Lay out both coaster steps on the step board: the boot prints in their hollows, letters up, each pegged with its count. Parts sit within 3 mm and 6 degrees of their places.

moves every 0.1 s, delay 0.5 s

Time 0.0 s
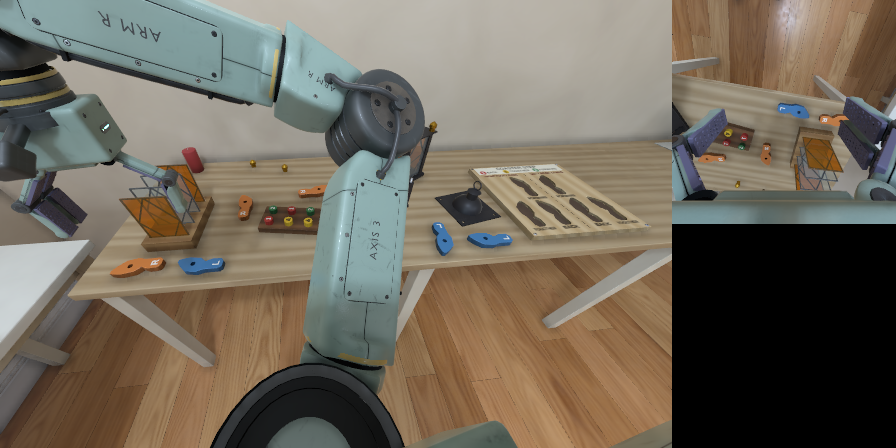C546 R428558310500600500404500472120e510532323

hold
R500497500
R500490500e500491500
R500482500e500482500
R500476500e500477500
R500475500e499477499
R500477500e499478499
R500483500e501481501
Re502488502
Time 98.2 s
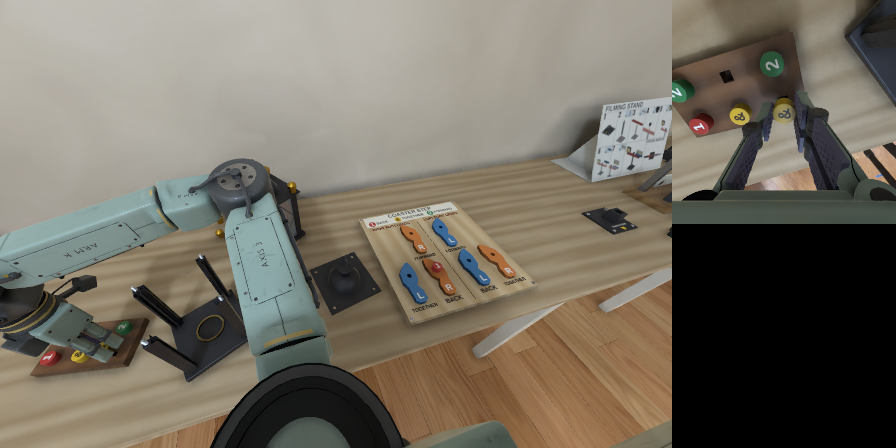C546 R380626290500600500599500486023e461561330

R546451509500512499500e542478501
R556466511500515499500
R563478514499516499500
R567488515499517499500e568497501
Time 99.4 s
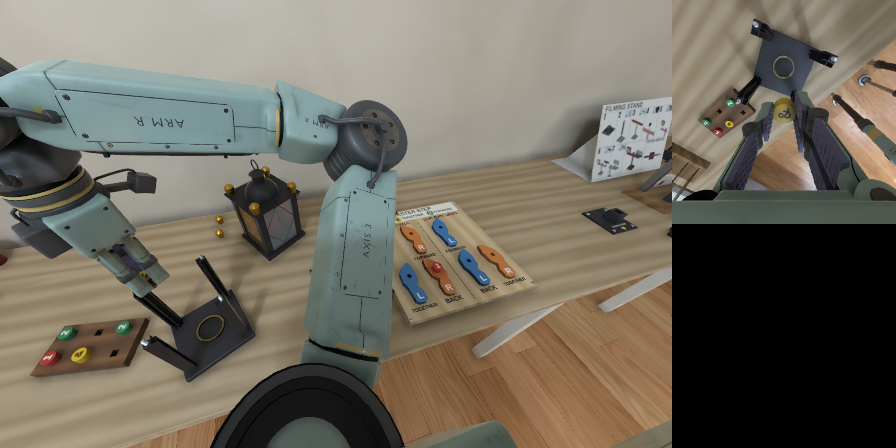C546 R433579302499600501582502443023e520544327

R563519520500520499500e555504440
R563521519500519500500e547512442
R565522519500519500500e540510439
R564523518500518499500e531509442
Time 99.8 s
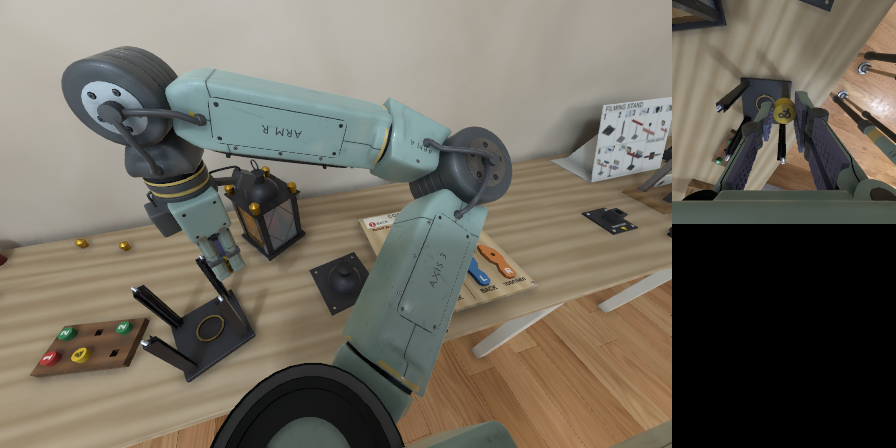C546 R460583311499600500563501422023e551547311

R562523518500518499500
R563524519501517499500
R564526520501516499500e514509456
R561527518500513499500e509504462
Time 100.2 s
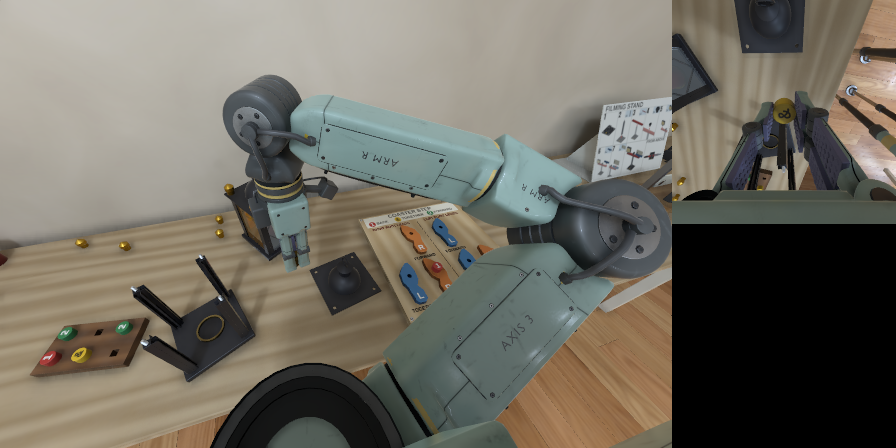C546 R487591320499600500538500408023e572552287

R562529518500510499500
R558530517501506499500
R553531516
R541530513
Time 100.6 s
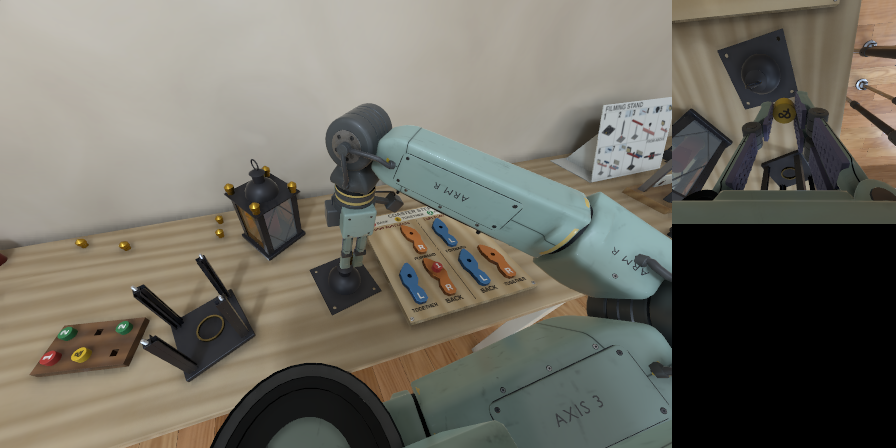C546 R513600327499600500514500401023e581557267

R531527510
R518522507
R509517504
hold
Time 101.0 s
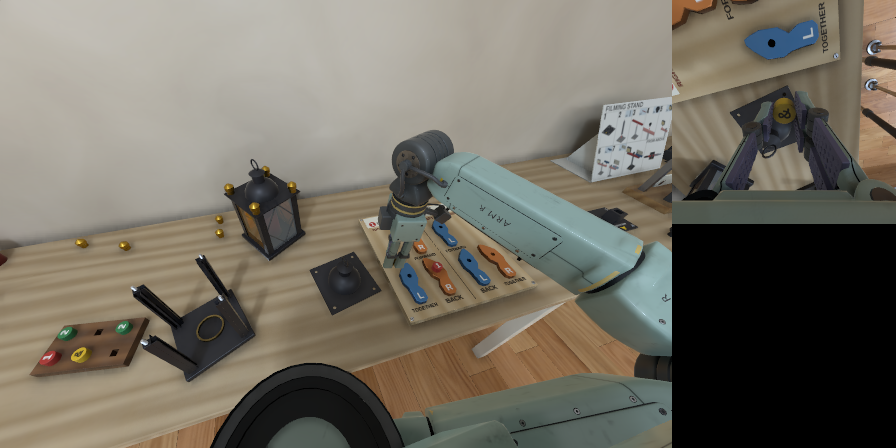C546 R538612334499600500502500400023e584563257

R500503500
hold
hold
R501507501
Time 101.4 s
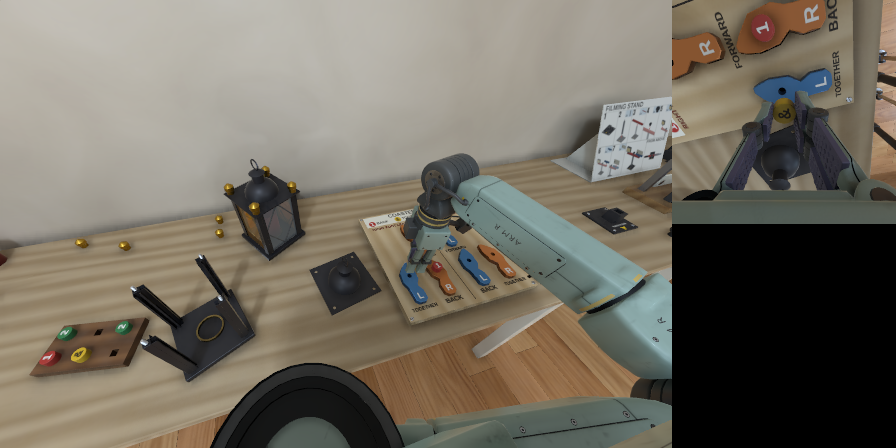C546 R549622338500600500502500400023e585569255

R501513501
R500515501
R500513500
R500512500
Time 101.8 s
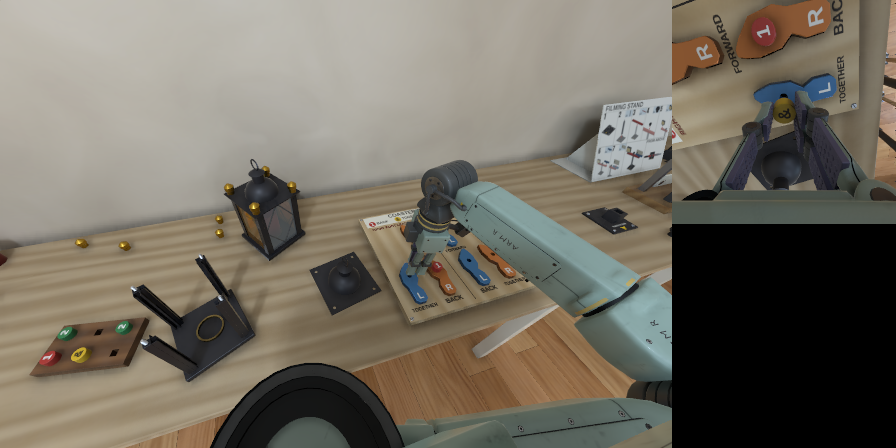C546 R550624338500600500502500400023e585569255

R500511500
R500512500
R500512500
R500509500
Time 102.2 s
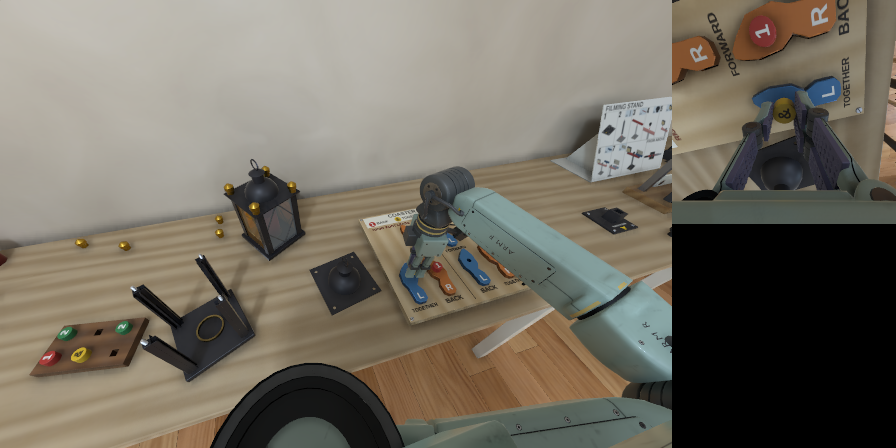C546 R550629338500600500502500400023e585572255

hold
hold
R500504500
R500501500500500500510
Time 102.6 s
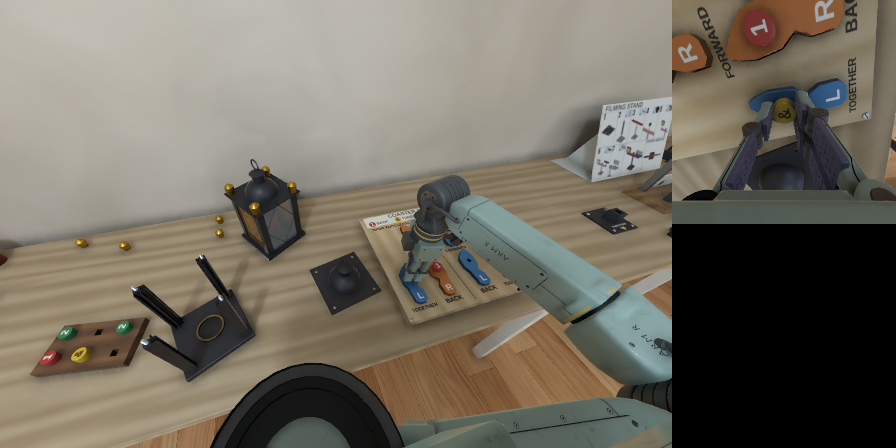C546 R550633338500600500502500400023e585573255

hold
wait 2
R500498501
R500490501
R498480500
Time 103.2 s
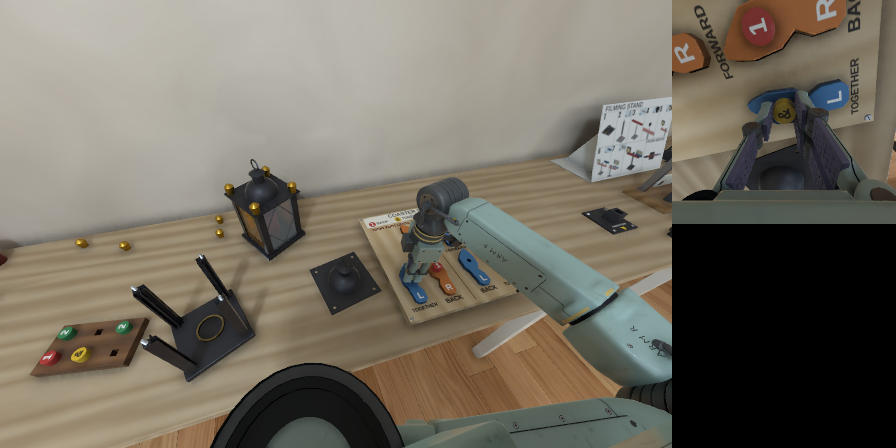C546 R550633338500600500502500400026e585573255

R489468498e498487504
R477461496500499500500
R461458494499496501500
R449460492499493501500
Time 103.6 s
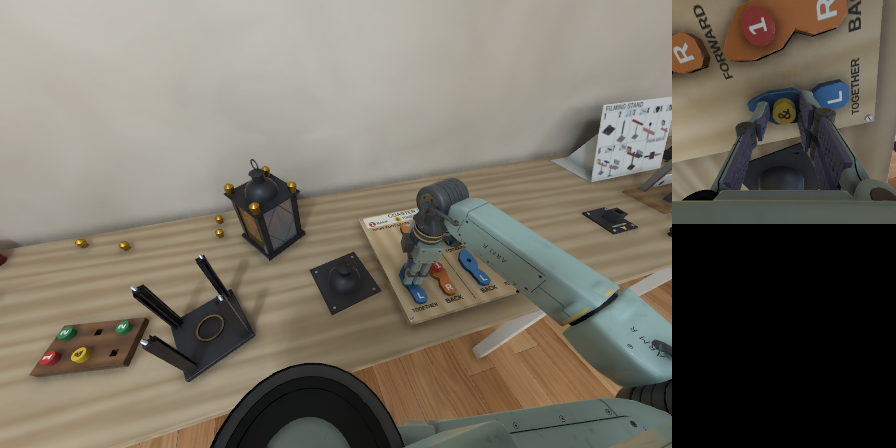C546 R550633338500600500502500400033e585573255

R441464492500491500500
R437468491500489500500
R435471491499487500500
R436474491499486501500e483480540
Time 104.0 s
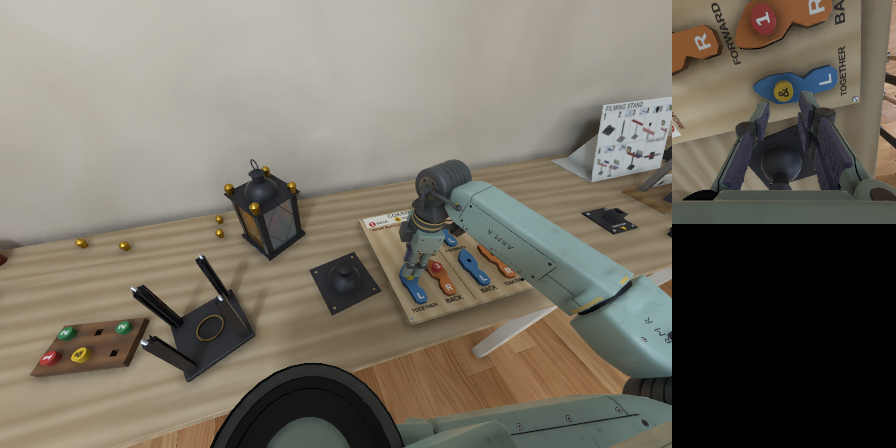C546 R543619337500600501503501400033e584566258

R434476492500485501500e478481545
R434478492500484501500
R433480492499484501500
R432481492499484501500e462482550
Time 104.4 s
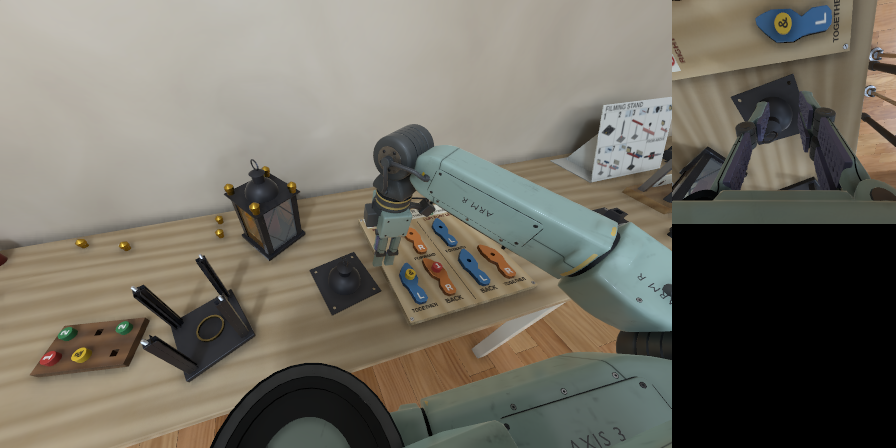C546 R519604334501600501517500401033e579555270

R431482492500483501500e457494557
R432484492500483501500e452496555
R431486493500482501500e446491548
R431487493500483501500e440499548
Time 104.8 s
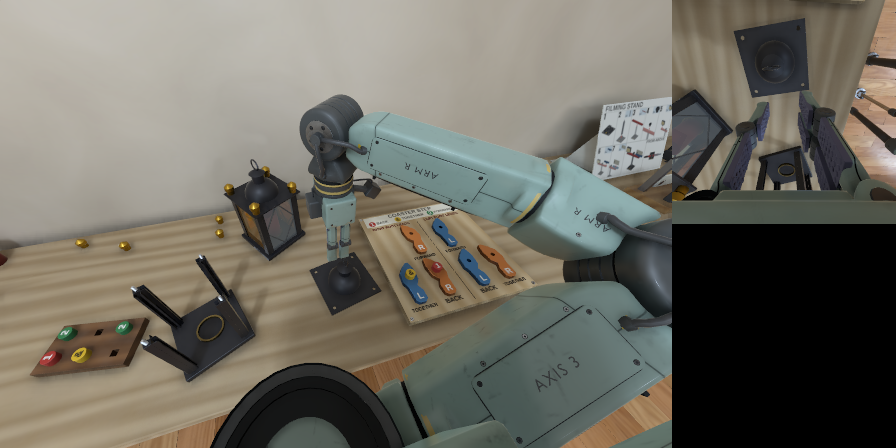C546 R492594330501600500538500407033e568545289

R430489493500482501500e435502544
R431492493500483501500e434497533
R431493492500483501500e433493524
R429494492500483501500e428506525
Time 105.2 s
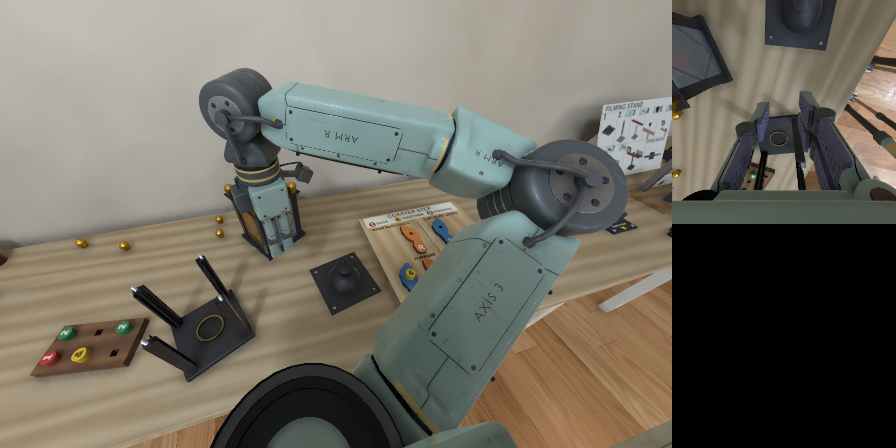C546 R464587326501600500558500419033e548541310

R429499492501483501500e426512521
R430503490501484501500e428508511
R432507487501485501500e433504502
R435512484500485501500e436506498
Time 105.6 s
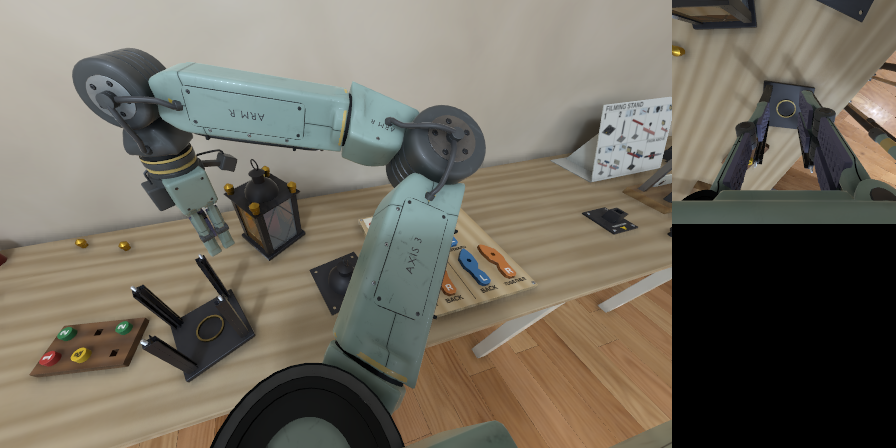C546 R435583323501600500577499436033e520540325

R440523481500486501500e443512497
R450534478501487501500
R464548477501488501500
R476557479500488501500
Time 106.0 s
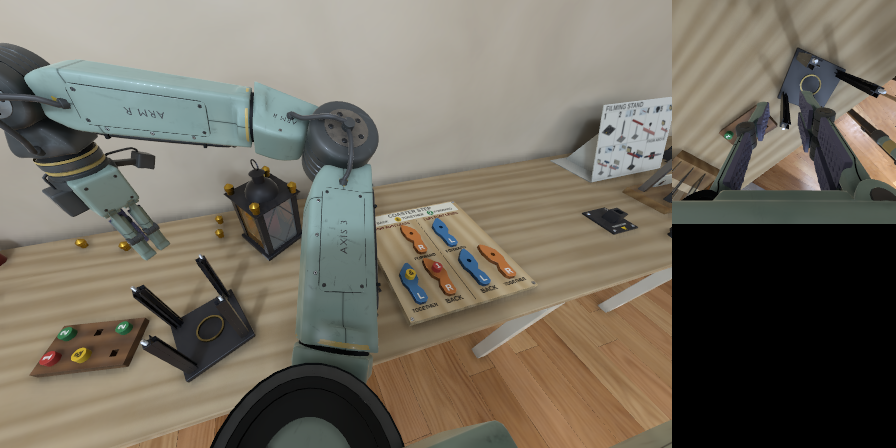C546 R406582318501600500590499456033e489543330

R488562484500491501500
R494561489500494502500
R498553494
R500542498
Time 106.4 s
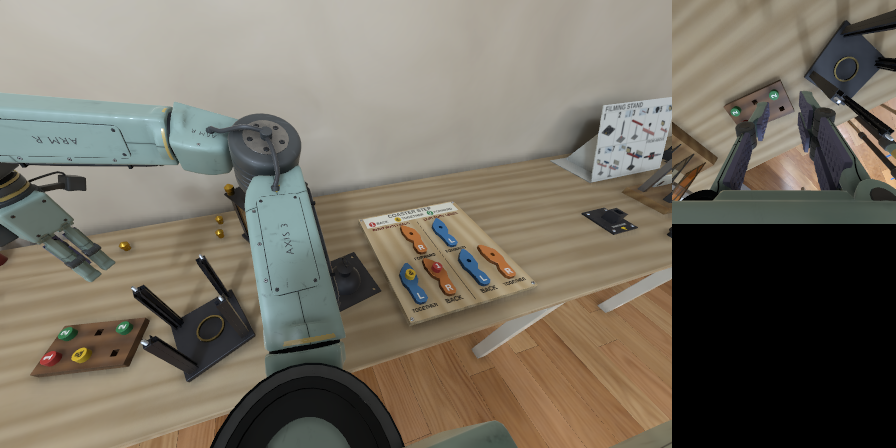C546 R383593309501600500597499475033e468549328

R501531499500500500500
R500519500e498513502
R500510500
hold
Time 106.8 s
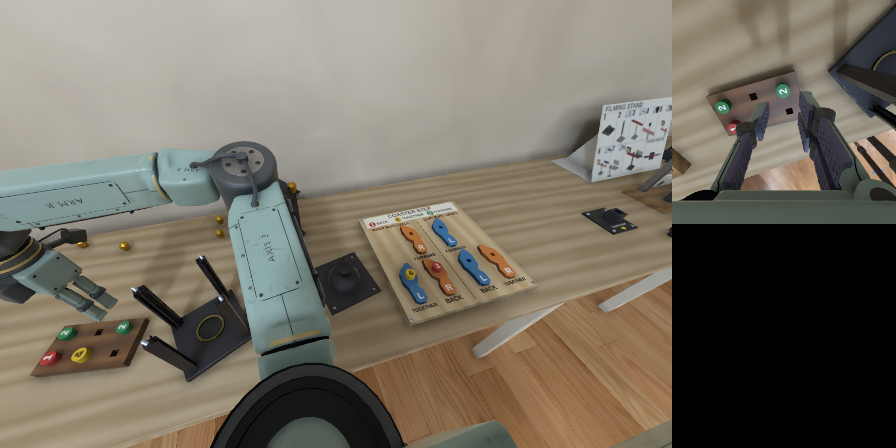C546 R378618303500600500599500486033e464560330

hold
hold
R500506500
R500511501
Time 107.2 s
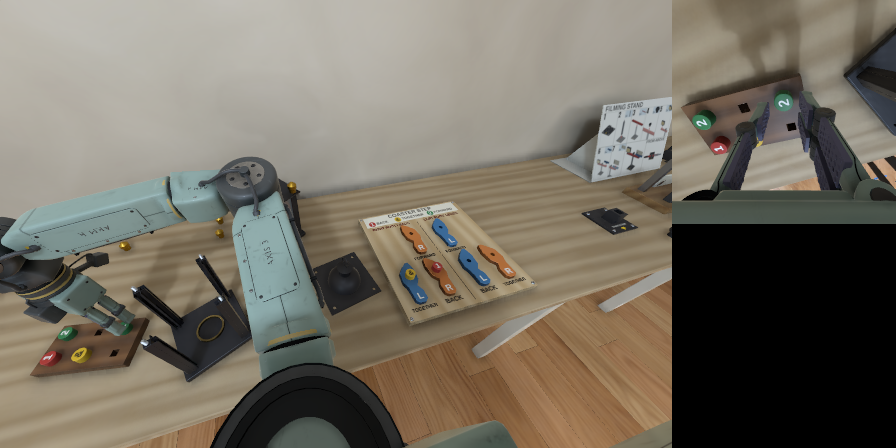C546 R378629302500600500599500486033e464565331

R500514501
R500512500500501500481
R500508500
R500504500500500500500
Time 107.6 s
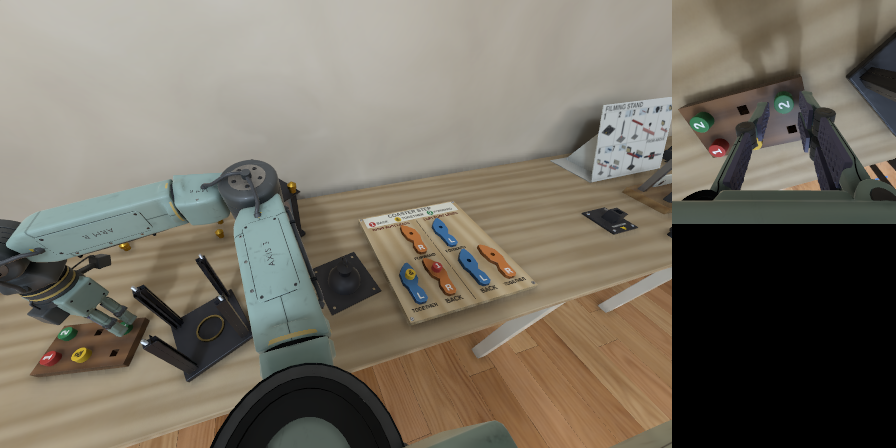C546 R378630303500600500599500486033e464566332

hold
hold
hold
hold
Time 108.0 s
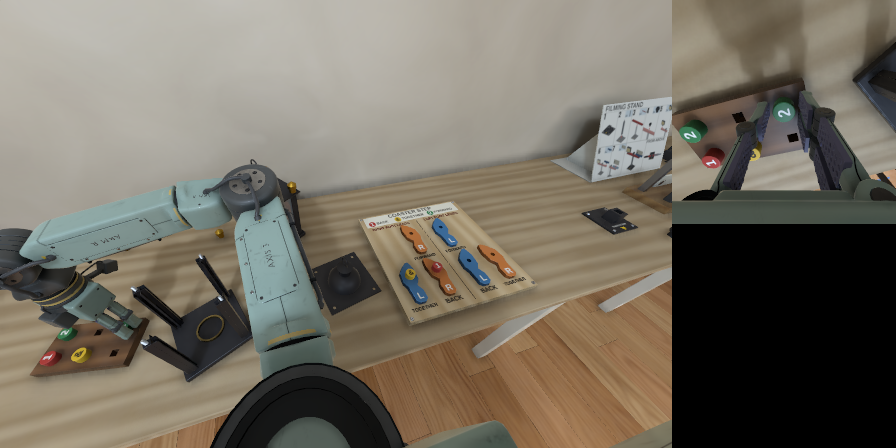C546 R378635303500600500599500485028e464568332

R500493500
R500484501
R501478505
R503477512
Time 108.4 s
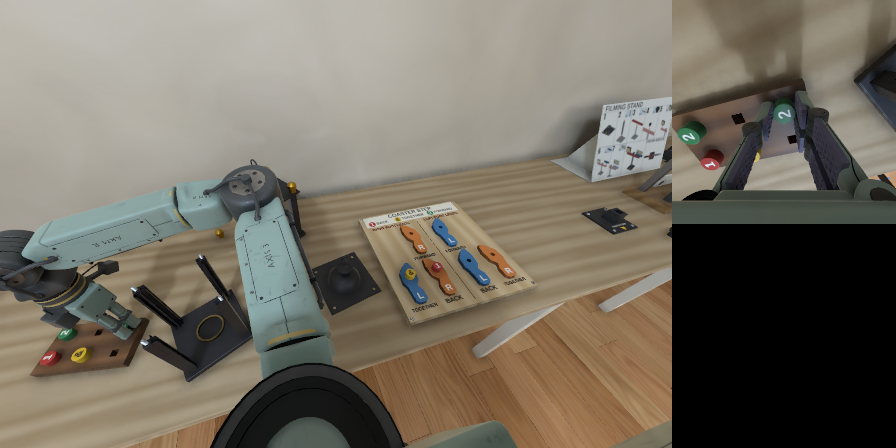C546 R378635303500600500599500485023e463568332

R507469522500502500500
R511460530500504500500
R516452535500507500500
R522447538500510500500
